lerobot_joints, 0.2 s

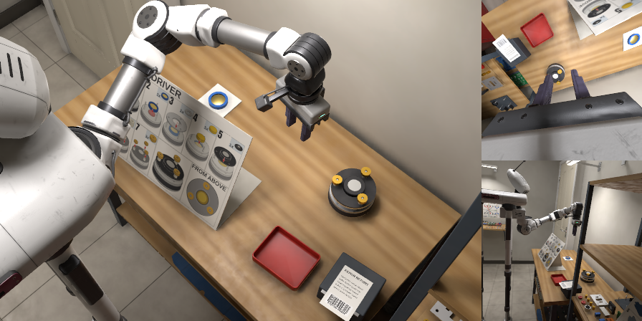R joints -21 111 69 97 66 107 105, 632 -246 1189, 1 1 -100, 15 99 1, 36. Torso joints 676. Base. Camera 62 -655 2195, 36 37 -85, 70 -72 -1
{"j1.pos": -20.9, "j2.pos": 111.1, "j3.pos": 69.3, "j4.pos": 97.2, "j5.pos": 65.9, "j6.pos": 106.8, "j7.pos": 105.0, "grip.pos": 33, "t1.pos": 675.6, "forward.pos": 0.0, "left.pos": 0.0, "turn_left.pos": 0.0}

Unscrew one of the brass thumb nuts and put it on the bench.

{"j1.pos": -19.1, "j2.pos": 107.8, "j3.pos": 74.6, "j4.pos": 95.8, "j5.pos": 70.8, "j6.pos": 103.2, "j7.pos": 110.9, "grip.pos": 33, "t1.pos": 675.6, "forward.pos": 0.0, "left.pos": 0.0, "turn_left.pos": 0.0}
